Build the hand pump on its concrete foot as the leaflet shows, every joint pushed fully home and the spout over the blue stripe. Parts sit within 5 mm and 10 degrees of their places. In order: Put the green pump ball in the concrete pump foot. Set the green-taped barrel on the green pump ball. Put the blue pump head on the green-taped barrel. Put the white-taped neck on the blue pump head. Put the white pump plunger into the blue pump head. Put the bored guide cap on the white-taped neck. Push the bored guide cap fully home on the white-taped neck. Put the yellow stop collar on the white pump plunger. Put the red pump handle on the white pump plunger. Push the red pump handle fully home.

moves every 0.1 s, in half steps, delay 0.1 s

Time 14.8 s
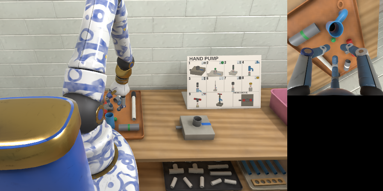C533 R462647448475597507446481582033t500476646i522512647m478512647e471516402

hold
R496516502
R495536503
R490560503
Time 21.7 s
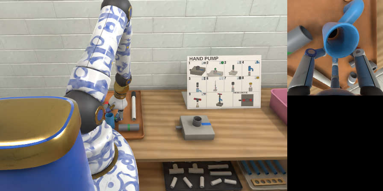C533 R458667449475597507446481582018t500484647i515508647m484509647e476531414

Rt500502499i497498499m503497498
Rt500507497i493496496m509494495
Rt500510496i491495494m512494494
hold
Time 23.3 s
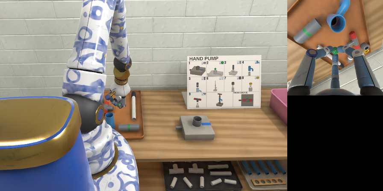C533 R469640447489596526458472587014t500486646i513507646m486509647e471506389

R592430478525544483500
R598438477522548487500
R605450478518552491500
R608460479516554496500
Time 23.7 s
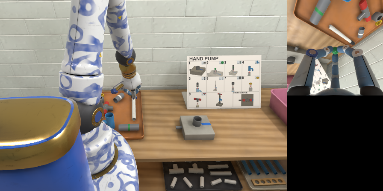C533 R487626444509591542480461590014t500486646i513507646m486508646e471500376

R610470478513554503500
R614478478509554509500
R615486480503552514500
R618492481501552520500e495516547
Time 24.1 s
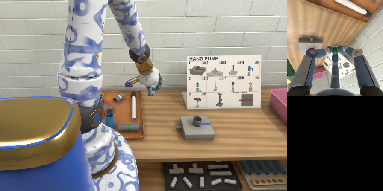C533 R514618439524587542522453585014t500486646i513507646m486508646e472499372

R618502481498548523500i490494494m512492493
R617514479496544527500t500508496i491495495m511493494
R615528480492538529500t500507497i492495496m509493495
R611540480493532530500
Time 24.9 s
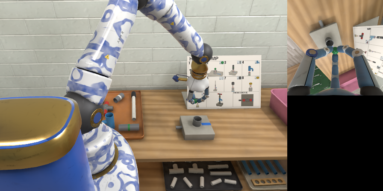C533 R557632431506597525575479563014t500485646i513507646m486508646e495521396

R508516498
R502504499t500509496i490494495m511492494
Rt500507496i492496496m509493495
hold
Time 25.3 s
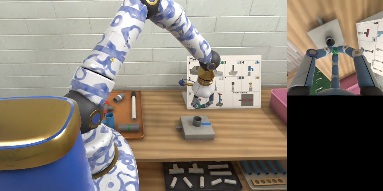C533 R559635431505597525577480561014t500485646i513507646m486508646e497522396

R500500500
R504510498
R508522498
R506538499
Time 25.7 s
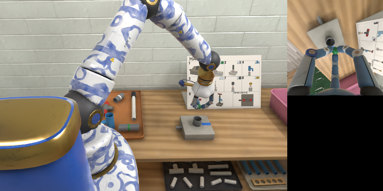C533 R560636431505597525577480561014t500485646i513507646m486508646e498523397

R504550498e519528515
R502550499
R502544499
R499530498
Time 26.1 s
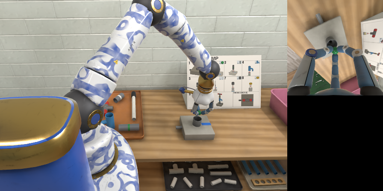C533 R560646431505597525577480561014t500485646i513507646m486508646e502529399

R500518500
R500508500
hold
hold
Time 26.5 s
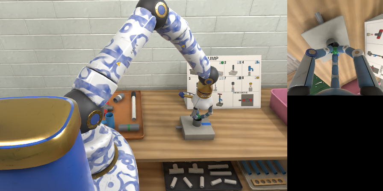C533 R561650430505597526577480561014t500485646i513507646m486508646e503531399

hold
Rt500496499i503502500m497502500
hold
Rt500496499
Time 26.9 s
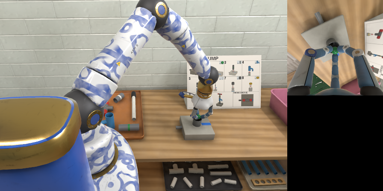C533 R561650430505597526577480561019t500482645i515508646m484509646e503530399

Rt500494500i503502499m497502499
Rt500492502i504502500m496502500
Rt500490502i505503500m496502500
Rt500490502i504503501
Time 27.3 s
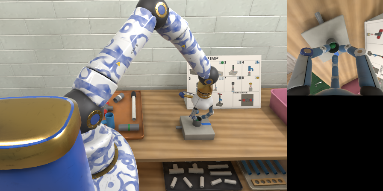C533 R561650430505597526577480561029t500475646i518510645m481511646e503530399

Rt500491501
Rt500492501
Rt500492500
Rt500492500
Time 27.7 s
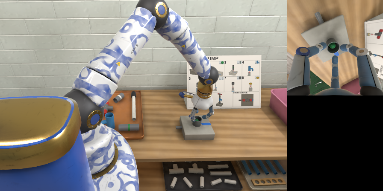C533 R561650430505597526577480561041t500463648i521512646m479512646e503530399

Rt500492500
R500498500t500508499i507504500m493504500
R500480500
R491464500499500498500
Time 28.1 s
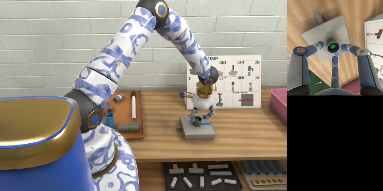C533 R561649430505597526577480561046t500462647i524514646m476514646e503530399

R451462505501492488500
R414472507503486479500
R418484506503486479500
R445494501502488486500
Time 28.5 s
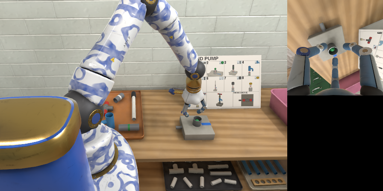C533 R547642432515595528569470566048t500468647i528516646m472516646e493518394

R461500502502488490500
R463498503502490490500
R462498504502490490500e505484470
R461502502502490490500e535488444
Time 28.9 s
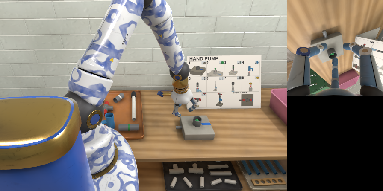C533 R539642432520593531561463571048t500468647i528516646m472516646e493514388

R457504499500486491500e570496411
R454500498498482492500e570504413
R454496505502480490500e545506444
R448500508502480490500e525506470
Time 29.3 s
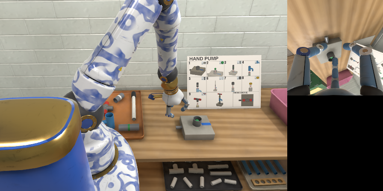C533 R530642432523591533549460577048t500468647i528516646m472516646e505514373

R445500507501478493500e512504485
R428504507495468498500e492496506
R406508509488456504500
R417510508487462509500
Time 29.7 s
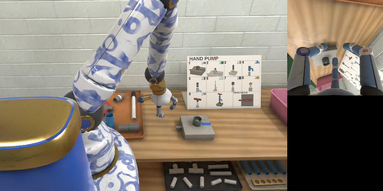C533 R515643434518592535529461588048t500468647i528516646m472516646e504513374

R444510504487474513500
R462508504489480514500
R467502510490482512500
R464502509488482515500
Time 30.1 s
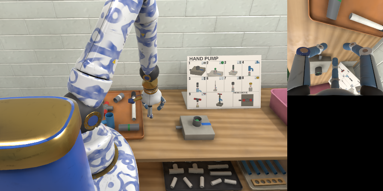C533 R505644434505595530517470594048t500468647i528516646m472516646e491510384

R454510507481478525500
R447518506472474534500
R449522505469474536500
R455524505471478535500
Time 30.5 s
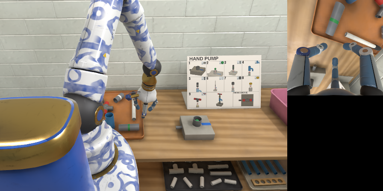C533 R494647436483598514505487599048t500468647i528516646m472516646e477514397

R468522503479486526500e505544545
R480516501490492516500e505530529
R489508501496496509500
hold
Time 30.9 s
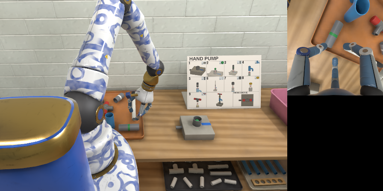C533 R488650435467594499497500600048t500468647i528516646m472516646e476522407

hold
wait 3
R501500502
hold
hold
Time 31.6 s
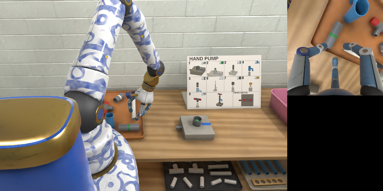C533 R488651436466594498496501600048t500468647i528516646m472516646e477523408

Rt500497500i498499500m502499500
Rt500480500i494496500m507496500
hold
hold
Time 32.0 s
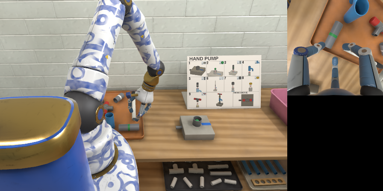C533 R488651436466594498496501600051t500453647i524514646m477513646e477523408

Rm502499500
hold
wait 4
R491508500502498490500
R483520502501498479500
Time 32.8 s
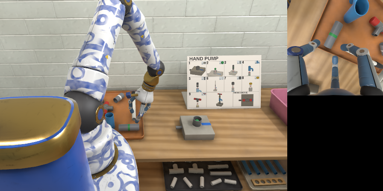C533 R488651436466594498496500600051t500448647i522512646m479512646e476523408

R479540502501500470500
R482554500501500470500
R487556497502500481500
R492548497500500491500
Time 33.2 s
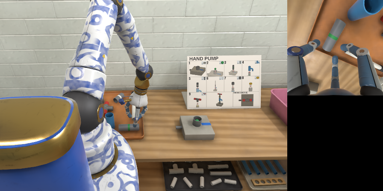C533 R484660436484599499495500600051t500448647i522512646m479512646e469526412

R496534500
R498522501
hold
R500502500
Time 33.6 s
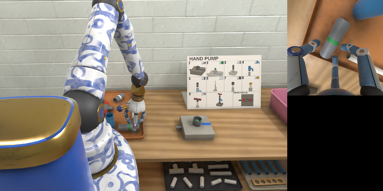C533 R484667436486599499496501600051t500448647i522512646m479512646e470529415

hold
hold
Rt500511500i492495501m509495501
Rt500520501m508495501
Rt500520501i491495501m509495500
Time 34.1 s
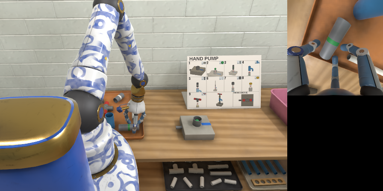C533 R484667436486599499496500600048t500450647i521512647m480511647e470529415

Rt500519499i493496499m506497499
Rt500521497i491495498m508494497
Rt500521496i488491496m511490496
Ri488488495m511486495
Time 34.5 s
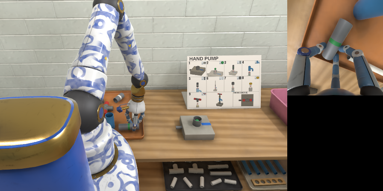C533 R484667436486599499496500600030t500467649i514511649m486512648e470529415

Ri489486493m510483493
Ri491487494m509484493
Rt500519495i492487495m508485494
hold
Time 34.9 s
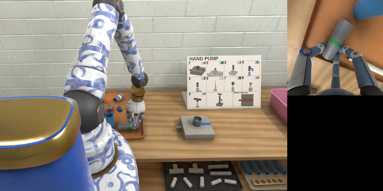C533 R484666436487599499496500600027t500467650i512510649m488511649e470529415

hold
R500482500
R504460500502500499500
R526434498504498487500
R550416497508494471500
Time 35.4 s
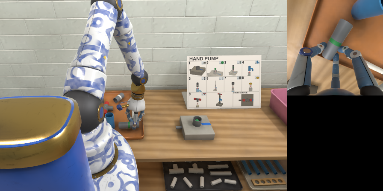C533 R485661436488599500495499600026t500466650i511510649m488510649e467523410

R568416497511492459500
R579426496513492451500
R581440497515492445500
R575452498514492444500
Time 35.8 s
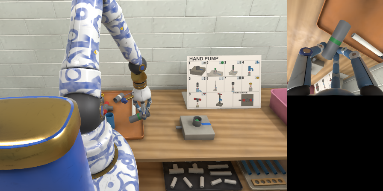C533 R498646436513599508490493599022t500466651i507509648m492509648e459515402

R571460498512492440500
R568466497512492438500
R568472497512492438500e425548533
R568476497510494439500e437562545
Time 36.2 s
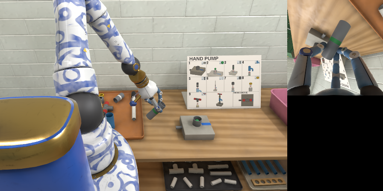C533 R516636436554582521478489597022t500466651i507509648m492509648e442518404

R573482494509494437500e445584559
R576486495509494437500
R587492494510494439500
R597496496509496442500
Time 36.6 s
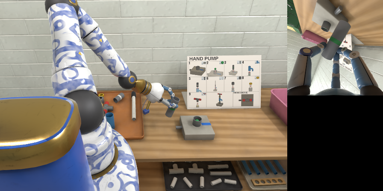C533 R533632435581551529470494595022t500466651i507509648m492509648e434537417

R601506496507498447500
R594512495505498457500
R570512496505498470500
R545510495503500483500
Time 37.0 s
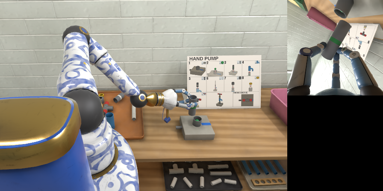C533 R553632435593520532468499595022t500466651i507509648m492509648e440564428

R521506496502500490500
R506504499
hold
hold
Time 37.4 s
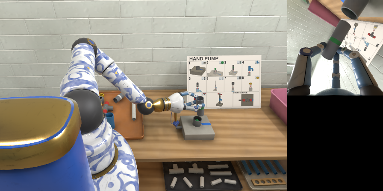C533 R557633434594514532467500594022t500466651i507509648m492509648e441569429

R502500499496500506500
R501500497491500513500
R501500493490500521500
R501500493489500523500
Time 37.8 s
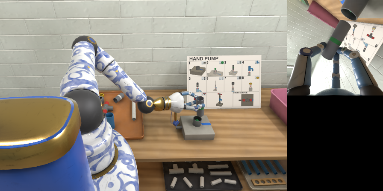C533 R557633434593519532467501594022t500466651i507509648m492509648e442566429

R502500495489500519500
R500500496491500513500
hold
hold
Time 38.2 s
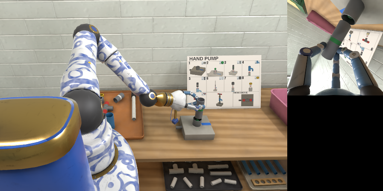C533 R557634433589534530467504594022t500466651i507509648m492509648e446554427

R500500500501500502500
hold
R500498500
hold
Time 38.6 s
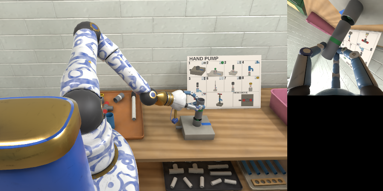C533 R557634433589535530467503594022t500466651i507509648m492509648e447554427

R498504501
R498512501501500502500
R500520500
R500528500
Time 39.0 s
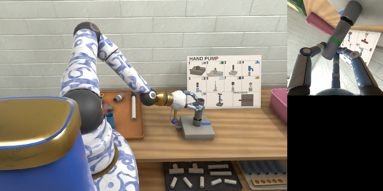C533 R557635433589535530467503594022t500466651i507509648m492509648e447554427

R498544501
R498556501
R498536501
R497512499
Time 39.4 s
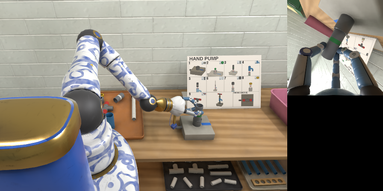C533 R557644433589534530467503594022t500466651i504509647m490509648e448564430

R500492500
R502484499
R502484499
hold
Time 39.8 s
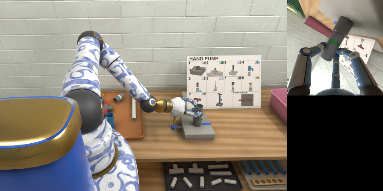C533 R557643433589535530467503594022t500466651i506509647m492509648e448562429

hold
hold
R499494498t500516496i496494497m504494497
R499496498t500505499i499497499m500497499
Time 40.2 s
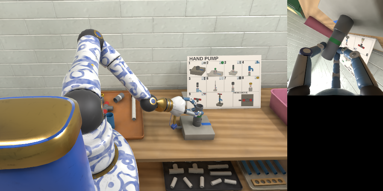C533 R557642433589535530467502594023t500466651i508510648m494510647e448561429

Rt500499500i499500500m499500500
Rt500498500i500500499m498500500
Rt500498499i501500499m497500500
Rt500498499i502500499m496500500
R500500500t500497499i506502500m492502500
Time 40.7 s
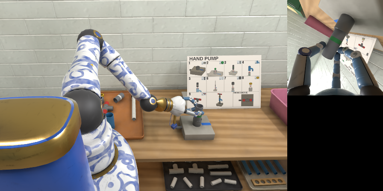C533 R557642433589535530467502594028t500463650i510511648m492511647e448561429

R497498499t500497498i517506499m481506499
R484488495t500495497i521507498m478507498
R467476492t500492498i519507499m480508500
R442462500495496512500t500494499i512505500
